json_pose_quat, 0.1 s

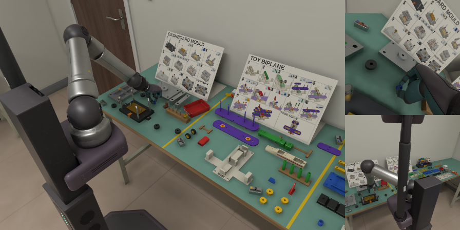R 557 239 23, 2 0 -100, 100 1 2, 3, tips 15 33 124, 16 58 125, 7 44 68, -10 40 60, -21 40 54. Base. Camera -243 -769 941, 53 57 -63, 69 -72 -8
{"arm": {"position": [0.557, 0.239, 0.023], "rotation": [0.010, 0.705, 0.709, 0.007], "gripper": 0.003, "thumb": [0.015, 0.033, 0.124], "index": [0.016, 0.058, 0.125], "middle": [0.007, 0.044, 0.068], "ring": [-0.010, 0.040, 0.060], "little": [-0.021, 0.040, 0.054]}, "base": [0.000, 0.000, 0.000]}

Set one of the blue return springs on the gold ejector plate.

{"arm": {"position": [0.556, 0.239, 0.052], "gripper": 0.000, "thumb": [0.016, 0.043, 0.121], "index": [0.017, 0.047, 0.122], "middle": [0.006, 0.044, 0.066], "ring": [-0.010, 0.041, 0.058], "little": [-0.021, 0.041, 0.053]}}
